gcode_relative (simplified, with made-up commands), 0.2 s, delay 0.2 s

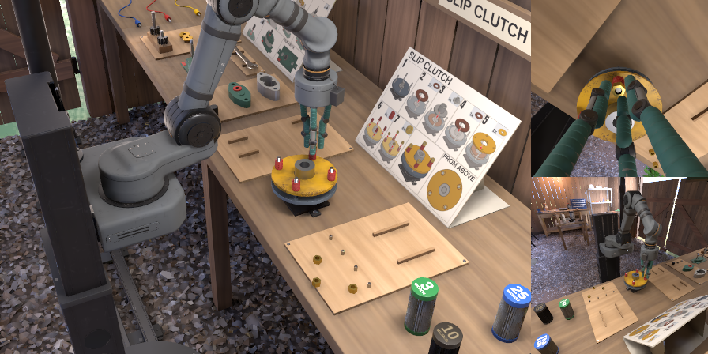R 524 26 118, 1 0 -100, 100 -7 1, 24. Base. Camera -142 -1132 1027, 33 72 -60, 91 -42 -1

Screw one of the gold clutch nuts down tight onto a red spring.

G91 G1 X0.0 Y0.0 Z0.0 A0.0 B0.0 C23.7 S24.3
